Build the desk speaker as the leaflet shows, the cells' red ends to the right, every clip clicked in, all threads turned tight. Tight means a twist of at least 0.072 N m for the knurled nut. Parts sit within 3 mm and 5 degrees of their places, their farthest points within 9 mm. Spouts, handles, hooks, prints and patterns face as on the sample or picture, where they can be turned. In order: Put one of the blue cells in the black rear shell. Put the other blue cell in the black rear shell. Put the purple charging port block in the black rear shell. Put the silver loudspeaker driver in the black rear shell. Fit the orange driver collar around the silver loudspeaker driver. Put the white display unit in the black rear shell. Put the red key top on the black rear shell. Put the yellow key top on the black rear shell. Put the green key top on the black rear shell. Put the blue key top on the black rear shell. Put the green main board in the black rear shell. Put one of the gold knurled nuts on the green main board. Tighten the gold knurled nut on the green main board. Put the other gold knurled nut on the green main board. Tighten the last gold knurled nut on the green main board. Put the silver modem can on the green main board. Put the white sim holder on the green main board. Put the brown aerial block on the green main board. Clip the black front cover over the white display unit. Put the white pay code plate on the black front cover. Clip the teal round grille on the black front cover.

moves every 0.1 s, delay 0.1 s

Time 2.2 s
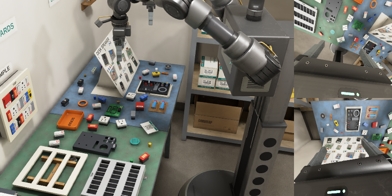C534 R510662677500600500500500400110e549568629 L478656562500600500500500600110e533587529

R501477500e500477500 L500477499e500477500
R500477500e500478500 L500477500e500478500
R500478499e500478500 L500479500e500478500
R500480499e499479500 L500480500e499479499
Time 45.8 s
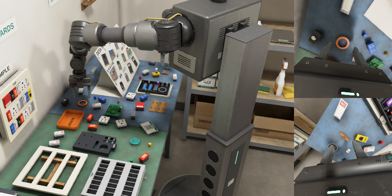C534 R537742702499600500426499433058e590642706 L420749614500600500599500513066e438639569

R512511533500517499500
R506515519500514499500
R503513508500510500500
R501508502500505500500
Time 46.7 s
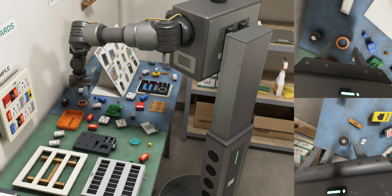C534 R541748715500600500412500453058e592646706 L420749614500600500599500513066e437639569

hold
R500509498500501500494
R499518497
R499521497
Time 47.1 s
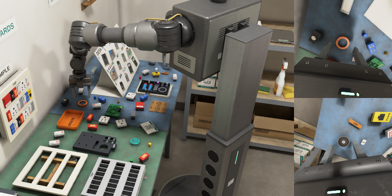C534 R541750714500600500411500454056e592647706 L420749613500600500599500513066e437639569

R499515499
R500508500
hold
hold
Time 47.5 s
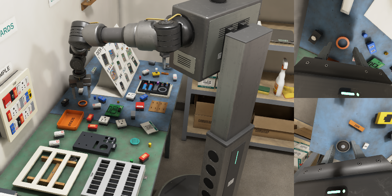C534 R541755714500600500411500454052e590651704 L420749614500600500599500513066e437639569

R500500499500500500460
R500500500500500500460
R500500500500500500460
hold
R500499500500500500490
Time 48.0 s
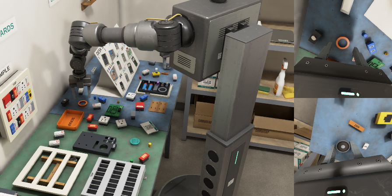C534 R541756713500600500411500454041e590651704 L420749614500600500599500513066e437639569

R500499500500500500490
R500500500500500500490
R500500500500500500490
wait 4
R500493500
R500484499500499500500
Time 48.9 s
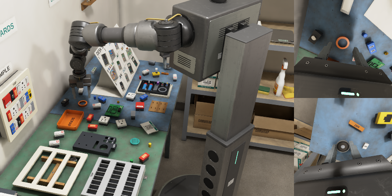C534 R541755714500600500411500454039e590651704 L420749614500600500599500513066e437639569

R499470495500494500500
R499462489500489500500e506473509
R497463477500486500500e503474507
R495473463500484500500e496482503
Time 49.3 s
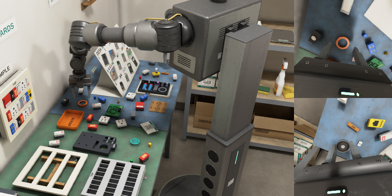C534 R540743711500600500416500446039e593645707 L420749614500600500599500513066e438639569

R492484450500483499500e491490499
R490492443500483499500e483498495
R489496440500484500500e478502492
R489497439499484500500e474504489
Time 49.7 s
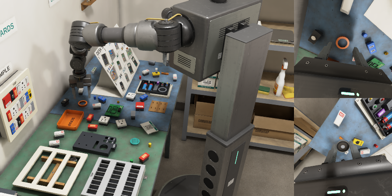C534 R537737691500600501431500428039e589640707 L420749613500600500599500513066e438639569

R490497438499484500500e470504486
R490497437499483500500
R489497438500483500500
R489498439500483500500
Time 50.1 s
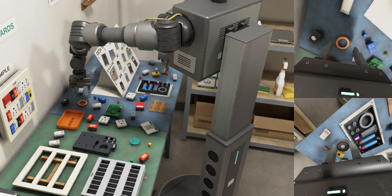C534 R533736667500600500448500414039e578641702 L420749614500600500599500513066e438639569

R491504445500483500500
R493512454500483500500
R495519469500485500500
R497522484500488500500e488513486
